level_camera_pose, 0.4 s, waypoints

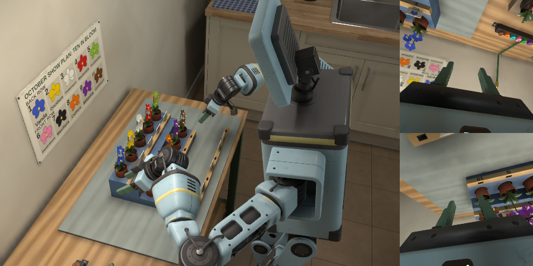R 41 1168 1425, -48 86 15, -30 0 -96, 52. L -211 993 875, -73 67 17, -23 0 -97, 59. Base. Camera 2124, 1 66 75, 100 -2 0
R510792606452586515470500404052 L447748469427567517477500403059 B500500500

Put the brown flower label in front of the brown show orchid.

R511791605452586516470501404052 L448748468427566517477500403059 B416545502
